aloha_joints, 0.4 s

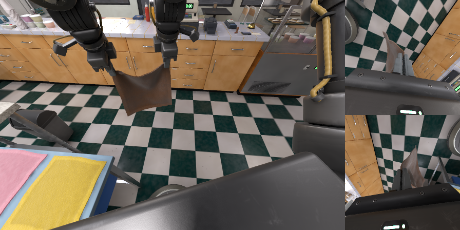R joints 133 12 -114 97 -69 19 86, 579 -110 1179, 37 -1 -93, -93 3 -37, 3. L joints 134 13 -115 98 -67 18 83, 579 107 1175, 37 -1 -93, 93 -3 37, 4. Torso joints 733. Base. Head -14 52. Camera 124 -20 1422, 60 -15 -79, -25 -97 0
[2.332, 0.219, -2.002, 1.708, -1.173, 0.320, 1.449, 0.04, 2.328, 0.215, -1.981, 1.696, -1.210, 0.323, 1.493, 0.02, 0.733, 0.000, 0.000, 0.000, -0.250, 0.902]

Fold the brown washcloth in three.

[2.334, 0.222, -2.001, 1.711, -1.173, 0.320, 1.450, 0.00, 2.329, 0.213, -1.980, 1.696, -1.211, 0.324, 1.492, 0.00, 0.733, 0.000, 0.000, 0.244, -0.250, 0.902]
